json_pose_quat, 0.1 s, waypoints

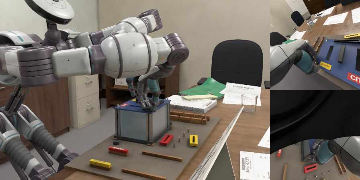R 727 -116 916, 0 2 -100, -86 51 1, 27, tips 21 34 153, 34 81 154, 9 82 155. L 587 76 916, 0 -1 -100, -68 -73 1, 27, tips 22 -34 154, 34 -82 154, 9 -82 155. Base. Camera 1177 -1154 1223, -43 88 -21, 90 44 -1
{"right": {"position": [0.727, -0.116, 0.916], "rotation": [0.004, -0.495, 0.869, 0.006], "gripper": 0.027, "thumb": [0.021, 0.034, 0.153], "index": [0.034, 0.081, 0.154], "middle": [0.009, 0.082, 0.155]}, "left": {"position": [0.587, 0.076, 0.916], "rotation": [0.006, 0.931, -0.365, 0.002], "gripper": 0.027, "thumb": [0.022, -0.034, 0.154], "index": [0.034, -0.082, 0.154], "middle": [0.009, -0.082, 0.155]}, "base": [0.000, 0.000, 0.000]}

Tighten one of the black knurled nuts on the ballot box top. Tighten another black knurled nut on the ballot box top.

{"right": {"position": [0.726, -0.115, 0.917], "rotation": [0.000, -0.492, 0.871, 0.002], "gripper": 0.029, "thumb": [0.021, 0.033, 0.154]}, "left": {"position": [0.587, 0.076, 0.917], "rotation": [0.001, 0.929, -0.369, -0.002]}, "base": [0.000, 0.000, 0.001]}
